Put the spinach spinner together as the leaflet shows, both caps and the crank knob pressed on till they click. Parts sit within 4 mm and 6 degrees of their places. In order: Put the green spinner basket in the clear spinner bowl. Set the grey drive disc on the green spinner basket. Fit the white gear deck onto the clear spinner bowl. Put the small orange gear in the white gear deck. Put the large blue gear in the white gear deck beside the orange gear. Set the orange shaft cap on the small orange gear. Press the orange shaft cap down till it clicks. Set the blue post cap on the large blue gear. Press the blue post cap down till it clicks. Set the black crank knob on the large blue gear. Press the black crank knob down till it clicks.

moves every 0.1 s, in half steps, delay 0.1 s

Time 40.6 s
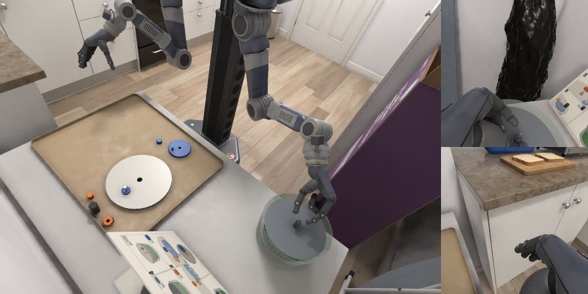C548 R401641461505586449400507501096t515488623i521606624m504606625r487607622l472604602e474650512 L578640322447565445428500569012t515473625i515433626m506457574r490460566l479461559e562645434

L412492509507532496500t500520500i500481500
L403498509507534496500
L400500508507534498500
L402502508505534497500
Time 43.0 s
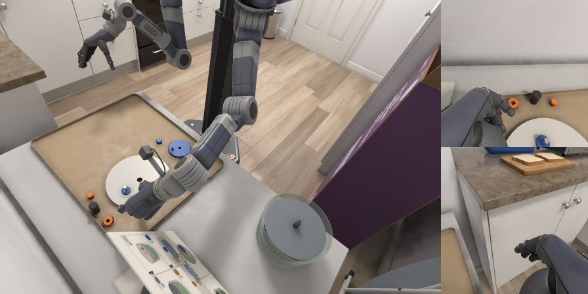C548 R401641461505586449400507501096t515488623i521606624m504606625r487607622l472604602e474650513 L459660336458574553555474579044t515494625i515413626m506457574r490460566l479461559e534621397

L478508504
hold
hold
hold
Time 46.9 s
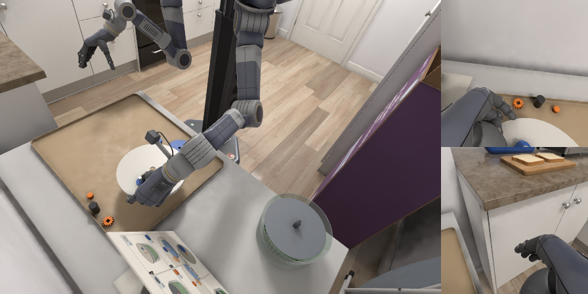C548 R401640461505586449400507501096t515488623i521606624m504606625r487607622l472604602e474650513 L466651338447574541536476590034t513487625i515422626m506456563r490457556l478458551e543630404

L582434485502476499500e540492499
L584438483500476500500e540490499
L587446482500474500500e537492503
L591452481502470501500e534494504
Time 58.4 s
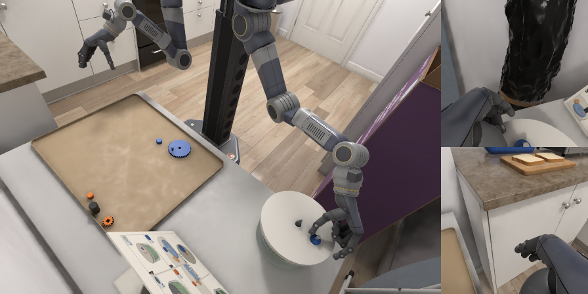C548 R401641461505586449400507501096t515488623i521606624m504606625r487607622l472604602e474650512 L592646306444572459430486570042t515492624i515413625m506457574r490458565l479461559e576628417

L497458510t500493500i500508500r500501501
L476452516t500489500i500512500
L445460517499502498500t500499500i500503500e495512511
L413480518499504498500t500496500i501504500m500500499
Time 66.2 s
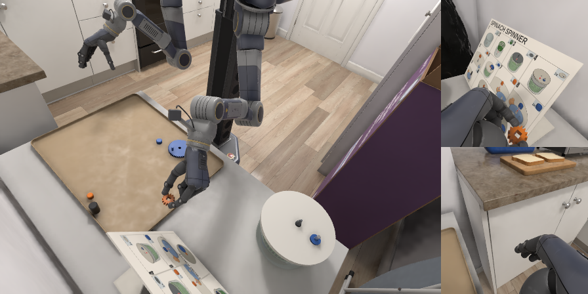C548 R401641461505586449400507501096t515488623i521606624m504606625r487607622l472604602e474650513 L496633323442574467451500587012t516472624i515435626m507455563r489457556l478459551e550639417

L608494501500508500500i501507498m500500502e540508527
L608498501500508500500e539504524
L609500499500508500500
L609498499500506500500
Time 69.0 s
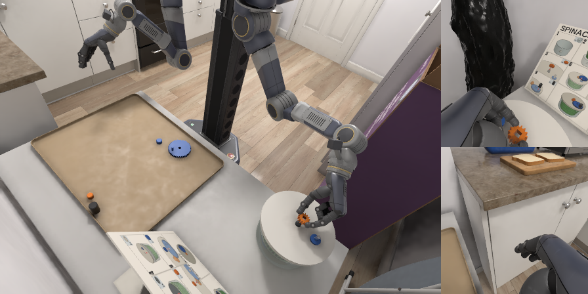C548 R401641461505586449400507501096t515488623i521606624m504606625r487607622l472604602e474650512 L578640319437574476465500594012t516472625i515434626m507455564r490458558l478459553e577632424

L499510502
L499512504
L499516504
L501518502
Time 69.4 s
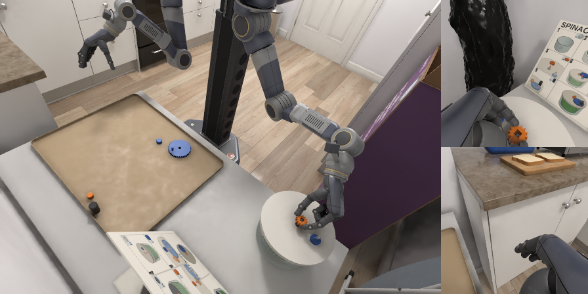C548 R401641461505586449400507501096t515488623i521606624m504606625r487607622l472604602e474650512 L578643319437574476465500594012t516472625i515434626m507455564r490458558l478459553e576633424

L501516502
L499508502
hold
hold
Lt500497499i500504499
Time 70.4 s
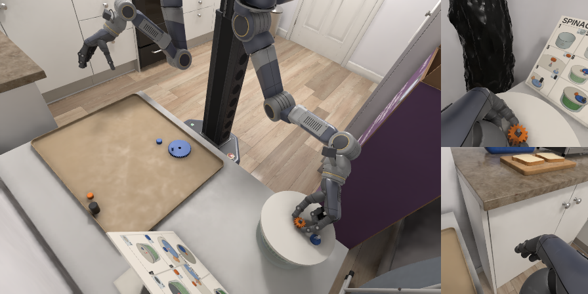C548 R401641461505586449400507501096t515488623i521606624m504606625r487607622l472604602e474650512 L578646319437574476465500594016t516474625i515432626m507455565r490458558l478459553e575634425

Li500496500m500501505l500500503
Lt499503500m500501507r500503504l501502505
Lm500500506r500502504
Lm500500504r500501504l500500502
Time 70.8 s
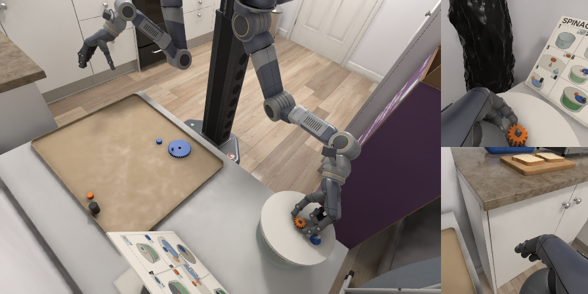C548 R401641461505586449400507501096t515488623i521606624m504606625r487607622l472604602e474650512 L578646319437574476465500594022t516479625i515427626m507457570r490459561l478460556e575634425

L501492502m500500503r500499503l500500502
L503484505r500500502
L505474506r500500502
L507466504
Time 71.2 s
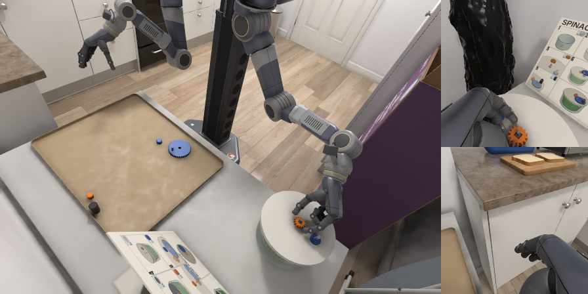C548 R401641461505586449400507501096t515488623i521606624m504606625r487607622l472604602e474650512 L579644319437574476465500594022t515479625i515427626m507457574r490459565l478460559e576634425

L502458513500502500500r500500501
L490450526500506500500
L469458541500510500500t500507500i500493500
L442478556499516498500t500516500i500484500e491522529
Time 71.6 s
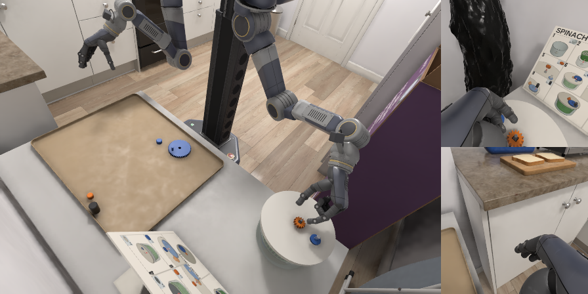C548 R401641461505586449400507501096t515488623i521606624m504606625r487607622l472604602e474650512 L578635323437574478468501595023t515480625i515427626m507457574r490460566l478460559e577632424

L424496567501520498500t500523500i500477500e483532537
L419502570501522498500t500524499i500477499e471534535
L419508570501522498500i500485498e454538528
L419516568501524498500
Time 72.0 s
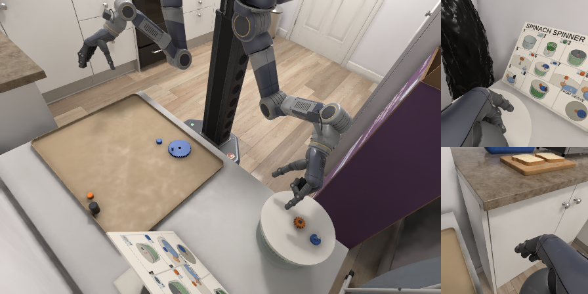C548 R401640461505586449400507501096t515488623i521606624m504606625r487607622l472604602e474650512 L561634338436575487481501598062t515506625i515400625m507457574r490460566l478461559e573639431

L421524568501524498500
L424530567501524498500
L424534565501524498500
L424534565501524498500
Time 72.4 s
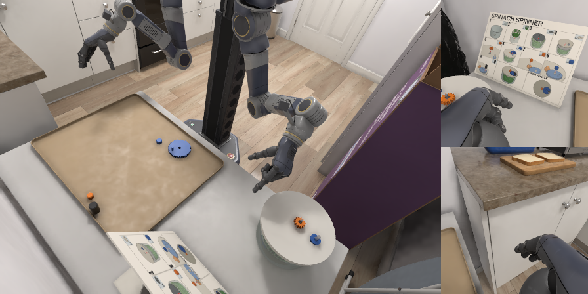C548 R401641461505586449400507501096t515488623i521606624m504606625r487607622l472604602e474650512 L544640353436577498499501600068t515510624i515397624m507457574r490460566l478460559e563647439

L422532564501522498500
L422532566501522498500
L424534567501522498500
L424534565501522498500
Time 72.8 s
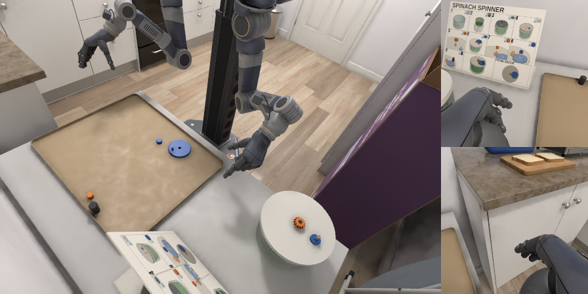C548 R401641461505586449400507501096t515488623i521606624m504606625r487607622l472604602e474650512 L525649369438578510518501598068t515510624i515397624m507457574r490460566l478460559e549653452

L424534565501522498500
L424534565501522498500
L427532562501520498500
L436530554501516498500
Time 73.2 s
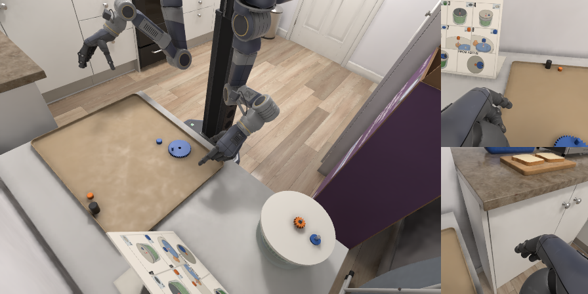C548 R401641461505586449400507501096t515488623i521606624m504606625r487607622l472604602e474650512 L511656382441579519532500595068t515510624i515397624m507457574r490460566l478460559e539654461

L446528549501512498500
L453524545
L460520536
L471516527
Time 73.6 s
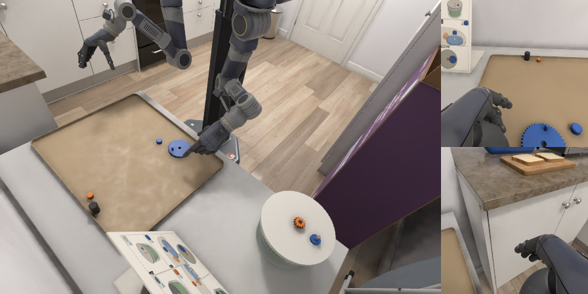C548 R401641461505586449400507501096t515488623i521606624m504606625r487607622l472604602e474650512 L499662393444579524538500592068t515510624i515397624m507457574r490460566l478460559e530652473

L482510518
hold
hold
hold
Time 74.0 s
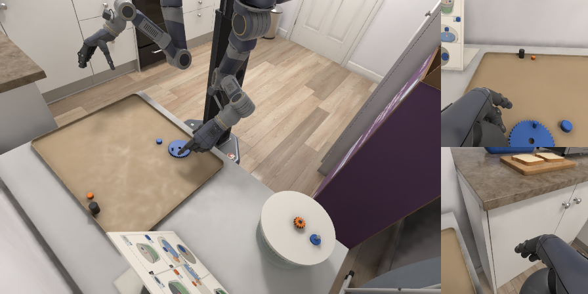C548 R401641461505586449400507501096t515488623i521606624m504606625r487607622l472604602e474650512 L495664396444579523538500593068t515510624i515397624m507457574r490460566l478460559e526650479

hold
hold
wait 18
L494512505
L488526507498500501500
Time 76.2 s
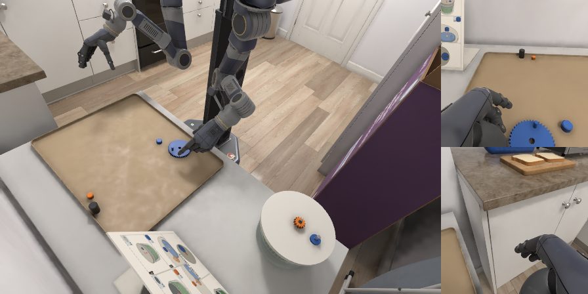C548 R401641461505586449400507501096t515488623i521606624m504606625r487607622l472604602e474650512 L495664396444579523538500593068t515510624i515397624m507457574r490460566l478460559e526650479

L481536509
L478540510
L481534509
L485524508
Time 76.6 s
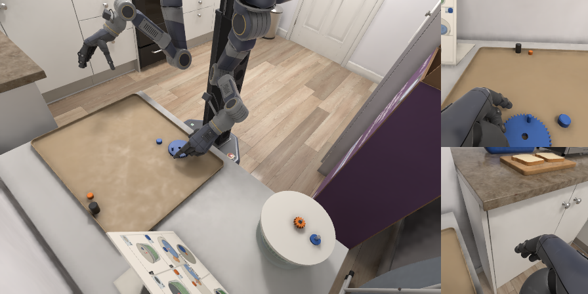C548 R401641461505586449400507501096t515488623i521606624m504606625r487607622l472604602e474650512 L491673397443579523538500592068t515510624i515397624m507457574r490460566l478460559e523648483

L489516507
L493512504
L498506501
L499502502
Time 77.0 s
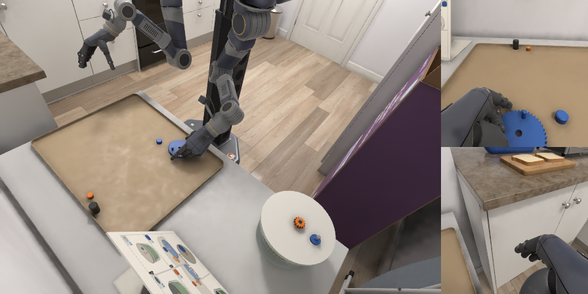C548 R401641461505586449400507501096t515488623i521606624m504606625r487607622l472604602e474650512 L489676398443579523538501592068t515510624i515397624m507457574r490460566l478460559e522647486

hold
Lt500494501i500508501
Lt500486501i500516501
hold
Lt499488500i500505500
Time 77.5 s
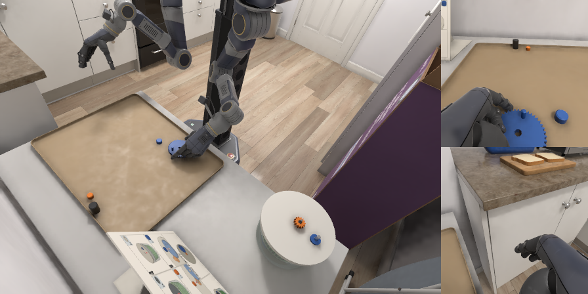C548 R401641462505586449400507501096t515488623i521606624m504606625r487607622l472604602e474650512 L489676398443579523538500592060t516506625i515405625m507457574r490460566l478460559e522647486

Lt499499501i500503501
Lt498493501i500509501m500500498r500500498l501500499
Lt499488502i501516501m500500497r500500497l501500497
Lt498486501i500517500m500500497
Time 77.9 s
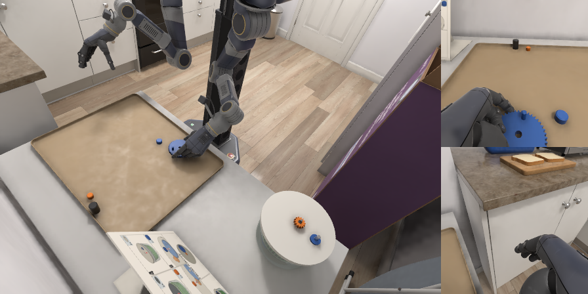C548 R401641461505586449400507501096t515488623i521606624m504606625r487607622l472604602e474650512 L489676398443579523538501592055t517502625i515408625m507457574r490460566l479461559e522647486

Lt498485501m500500497r500500497
Li500515500m500500497r500500497l500500498
Lt499485501m500500497l500500498
Lm500500497r500500497l500499498
hold
L502500501m500500497r500499497l500499498
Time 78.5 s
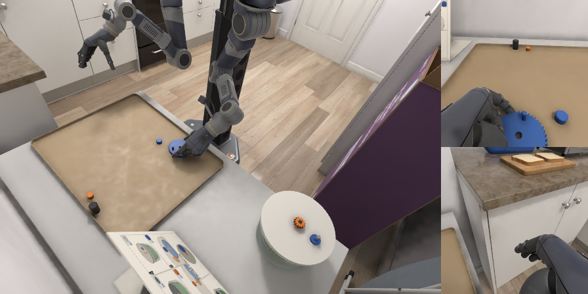C548 R401641462505586449400507501096t515488623i521606624m504606625r487607622l472604602e474650512 L489676398443579523538501592054t517502625i515409625m507457567r490460560l479460554e522647486

L502490501
L502476501m500500497r500499498l500499498
L505456497500498500500e501504490
L513442491500494500500
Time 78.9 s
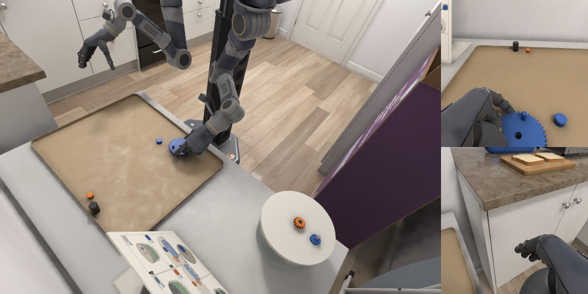C548 R401641461505586449400507501096t515488623i521606624m504606625r487607622l472604602e474650512 L489673398444579523538500593054t515502625i515410625m507457564r490459557l478459552e523647486

L530432478500482500500m500499499r499499499l500500499
L546428466500470500500
L556426458499464502500
L559426455499462502500
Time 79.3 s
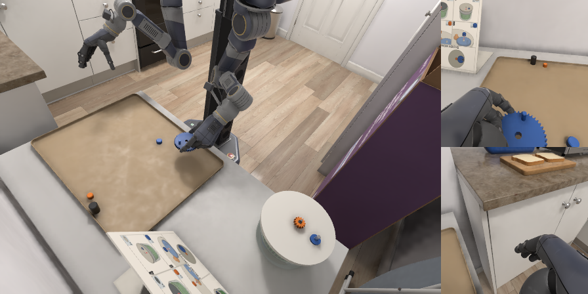C548 R401641461505586449400507501096t515488623i521606624m504606625r487607622l472604602e474650512 L496658392441579513522501598054t515502625i515410625m507456563r490458556l478458551e524649481

L560426453500464500500
L560428451500466500500
L563434450500466500500
L565440449500464500500
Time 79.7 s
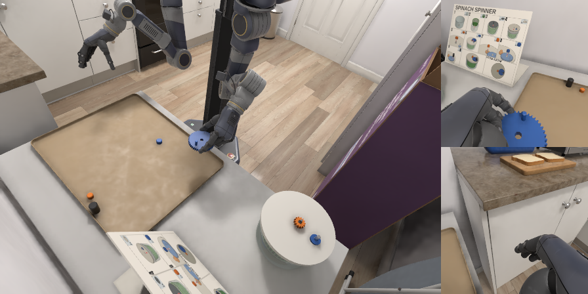C548 R401641461505586449400507501096t515488623i521606624m504606625r487607622l472604602e474650512 L509642380439579496495501600054t515502625i515410625m507456563r490458556l478458551e534653468

L563452450500464500500
L558466453499462502500
L558480453499462502500e538494463
L561490449500462500500e534494469
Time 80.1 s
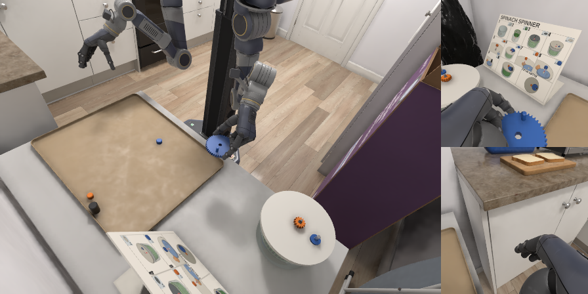C548 R401641461505586449400507501096t515488623i521606624m504606625r487607622l472604602e474650512 L523632368442579479467500594054t515502625i515410625m507456563r490458556l478458551e546653454

L568496445500462500500
L572498440500464500500
L578500436500464500500
L578498434498462499500
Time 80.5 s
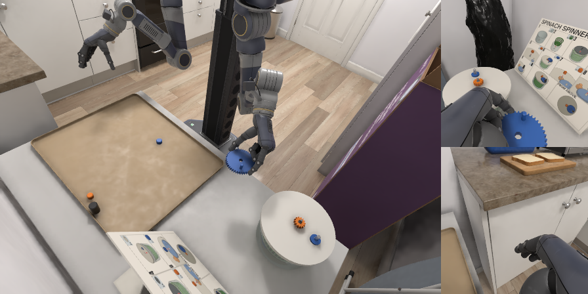C548 R401641461505586449400507501096t515488623i521606624m504606625r487607622l472604602e474650512 L539632354450579465442500581054t515502625i515409625m507456563r490458556l478458551e553651446

L578498436499462498500e529482459
L576498435501462498500e530478457
L578498436500462500500e526476454
L575498437498462499500e523476452
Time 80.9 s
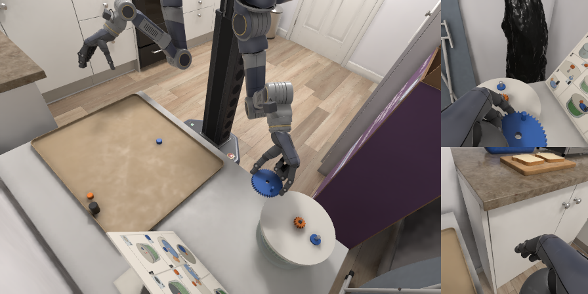C548 R401640461505586449400507501096t515488623i521606624m504606625r487607622l472604602e474650513 L556632338463580452421500561054t515502625i515410625m507456563r490458556l478458551e559647437

L576500435498462499500e519474451
L574500434500462500500e517468449
L570504440500464500500e514468452
L564508446499470498500
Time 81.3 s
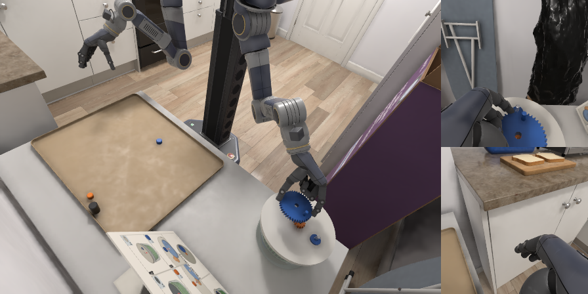C548 R401640461505586449400507501096t515488623i521606624m504606625r487607622l472604602e474650512 L574632322478579443407500536054t515502625i515410625m507456563r490458556l478458551e564641425

L556512452499482498500
L547514460
L536514471
L525512480t502485501m500499500r500499499
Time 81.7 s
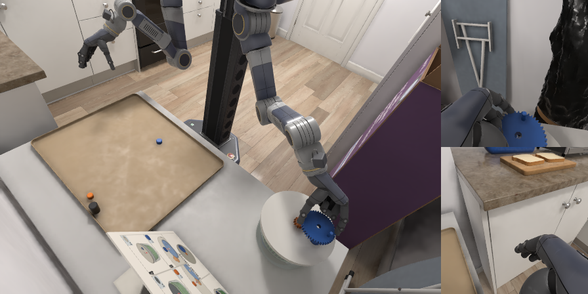C548 R401641461505586449400507501096t515488623i521606624m504606625r487607622l472604602e474650512 L586636311485579441403500526054t515502625i515410625m507456563r490458556l478458551e566634417

L513506491
hold
hold
L499498504
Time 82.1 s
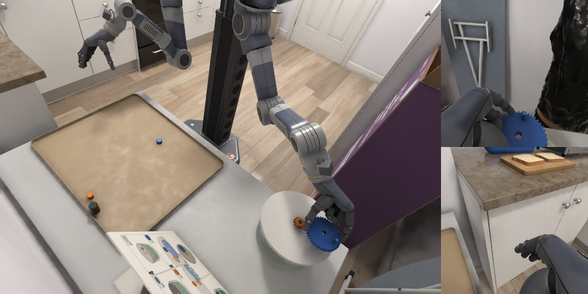C548 R401641461505586449400507501096t515488623i521606624m504606625r487607622l472604602e474650512 L588637309485579441403501526055t517502625i515410625m507455563r490457556l478458551e567634416

hold
L499498504t499485501
hold
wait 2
L499502502500504500500
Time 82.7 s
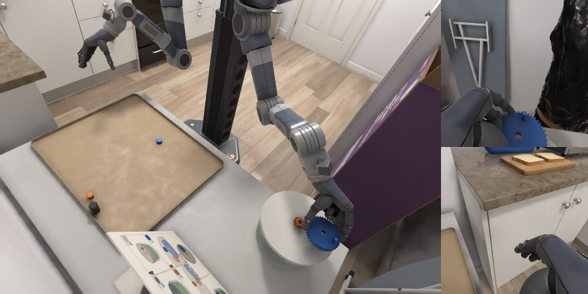C548 R401641461505586449400507501096t515488623i521606624m504606625r487607622l472604602e474650512 L588637309485579441403501526055t516502625i515409625m507455563r490457556l478458551e566634417

L499508502501508498500
L501508502501508498500
L501508502500506500500
L499508502
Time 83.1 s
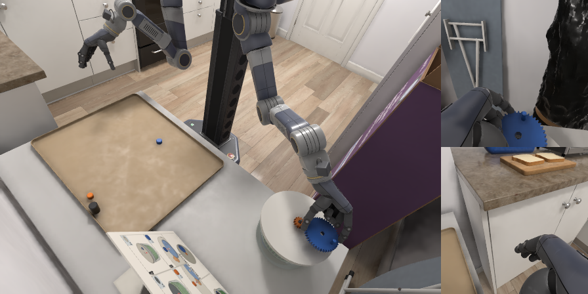C548 R401641461505586449400507501096t515488623i521606624m504606625r487607622l472604602e474650512 L588639309483580442405501530055t516502625i515409625m507455563r490457556l478458551e567634418

L499508504
L499508504
L501508502
L501512502
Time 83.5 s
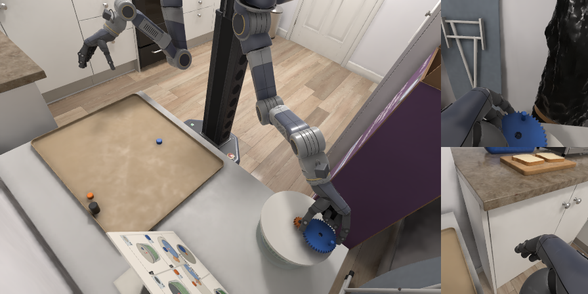C548 R401641461505586449400507501096t515488623i521606624m504606625r487607622l472604602e474650512 L588641309482580442405501531055t516502625i515409625m507455563r490457556l478458551e566635419

L499516502e505502506
L499516502
L499514502
L499508504
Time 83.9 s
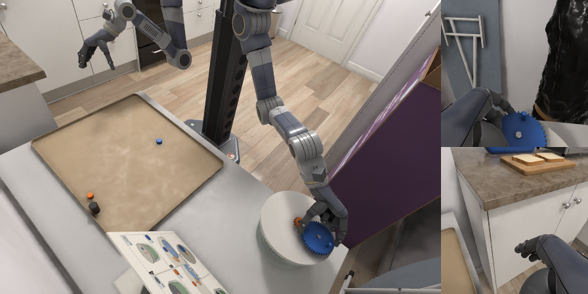C548 R401641461505586449400507501096t515488623i521606624m504606625r487607622l472604602e474650512 L588645309482580442405501531055t516502625i515409625m507455563r490457556l478458551e567636420

hold
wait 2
Lt500492501i500507501
Lt499500500i500500501
Lt500502500i500499500
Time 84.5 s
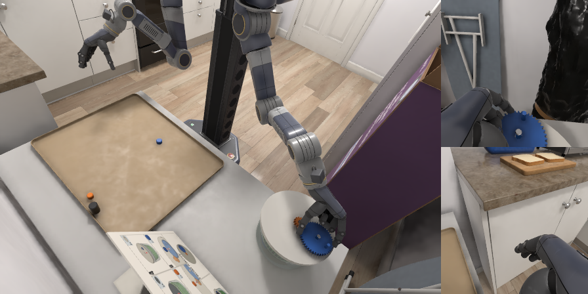C548 R401641461505586449400507501096t515488623i521606624m504606625r487607622l472604602e474650512 L588646309482580442405501531055t516502625i515408626m507455563r490457556l478458551e566636420

Lt500503500i500498500
Lt500504500i500497500
Lt500504500i500492500m500501503r500501502l500501501
Lm500502507r501503503l501503503
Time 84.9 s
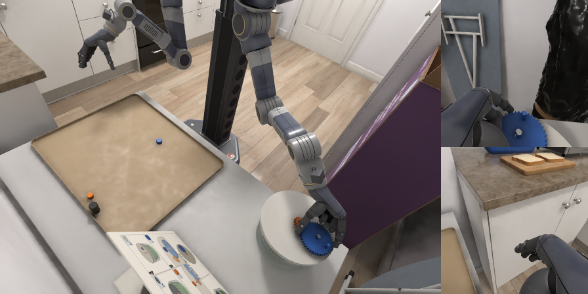C548 R401641461505586449400507501096t515488623i521606624m504606625r487607622l472604602e474650512 L588646309482580442405501531062t516507625i515405626m507455563r490457556l478458551e566636420

Lt499500500m500502507r500502506l501502505
L501492502m500500506r500501504
L501484504m500500505r500500503
L500474506r500500502l500500502
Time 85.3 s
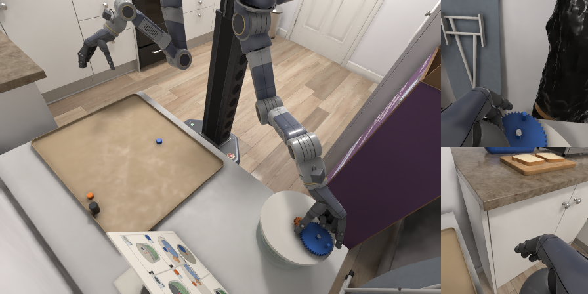C548 R401641461505586449400507501096t515488623i521606624m504606625r487607622l472604602e474650512 L588645309482580442405501531065t515508624i515399625m507457571r490460561l478461556e566636420

L502466509r500500502
L494458513r500500502l500500502
L480448519500502500500r500500502
L454456522500504500500t500492500i500508500r500500503l501500502
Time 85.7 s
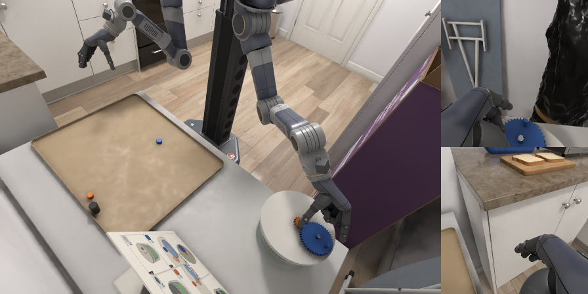C548 R401641461505586449400507501096t515488623i521606624m504606625r487607622l472604602e474650512 L587638311482580442405501531064t515507624i515399625m507457574r490460564l478461558e567635419

L424478525499506502500t500489500i500512500
L403494525498508501500t500490500i500511500e478518512
L398498526498510501500t500491500i500511500
L398500526499508502500t500490500i500512500
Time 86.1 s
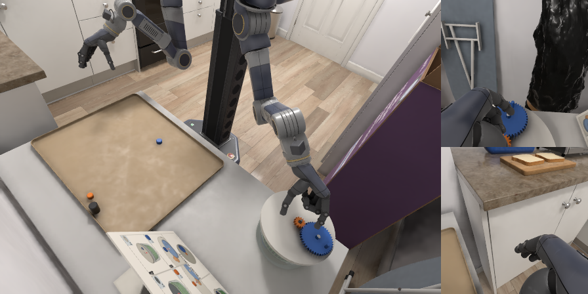C548 R401641461505586449400507501096t515488623i521606624m504606625r487607622l472604602e474650512 L569633316479579442407501536047t515496625i515412626m507457574r490460566l479461559e564638420

L398502526498508501500t500490500i500511500
L398506526498508501500t500491500i500511500
L398508526499508502500t500491500i500506500e477512508
L398512526499510502500t500491500i500505500e479510506
